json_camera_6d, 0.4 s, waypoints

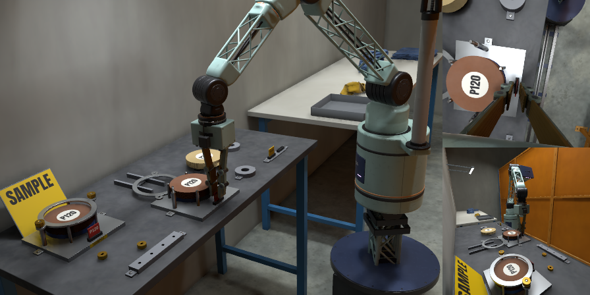R -13 138 1591, 6 93 37, 84 15 -53, 19. Base. Camera 1619, -6 -93 -36
{"arm": {"position": [-0.013, 0.138, 1.591], "rotation": [0.544, -0.340, 0.767, 0.836, 0.150, -0.527], "gripper": 0.019}, "base": [0.000, 0.000, 0.000]}

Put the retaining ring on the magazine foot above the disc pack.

{"arm": {"position": [-0.017, 0.072, 1.565], "rotation": [0.544, -0.342, 0.766, 0.836, 0.150, -0.527], "gripper": 0.019}, "base": [0.000, 0.000, 0.000]}
